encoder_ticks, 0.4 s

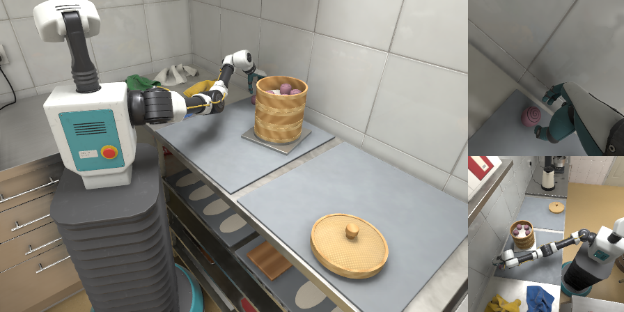R joints 59 37 47 -2 -73 31, 563 -665 97, 4 -7 -100, 54 -84 8, 53, tips 14 13 124, 24 80 125, 6 81 125, -10 40 66, -21 39 59. Torso joints 378. Base. Camera -919 -242 759, 80 -17 -58, -20 -98 1
2716,2469,2584,2027,1216,2403,53,14,13,124,24,80,125,6,81,125,-10,40,66,-21,39,59,378,0,0,2048

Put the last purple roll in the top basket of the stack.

2721,2463,2530,2024,1276,2399,53,15,13,124,24,81,125,7,81,125,-10,40,66,-22,40,59,378,0,0,2048
